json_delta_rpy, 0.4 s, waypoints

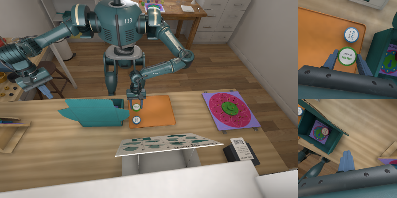R 515 -309 250, 17 17 -97, 69 -72 0, 0. L 469 98 65, 30 0 -95, 5 -100 2, 52. Base. Camera 929 102 774, -59 9 -80, 7 100 6

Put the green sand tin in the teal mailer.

{"right": {"position": {"x": 0.0, "y": -0.2, "z": 0.1}}, "left": {"position": {"x": 8.0, "y": -26.4, "z": 49.2}, "rotation": {"roll": 0.1, "pitch": 0.4, "yaw": -8.5}, "grip": 0.42}, "base": {"forward": 0.1, "left": 0.0, "turn_left": 0.0}}
